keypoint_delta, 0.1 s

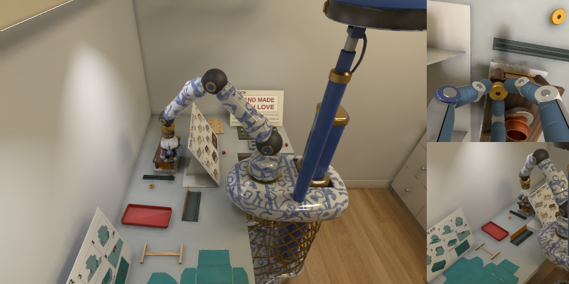R -206 892 984, 0 100 0, -92 0 39, 19, tips 0 -17 147, 16 9 146, -15 9 146. Base. Camera 993, 1 62 78, 100 -1 0

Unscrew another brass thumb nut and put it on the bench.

R499500500489501518512500484t500510495i490494494m511494495 B500500500
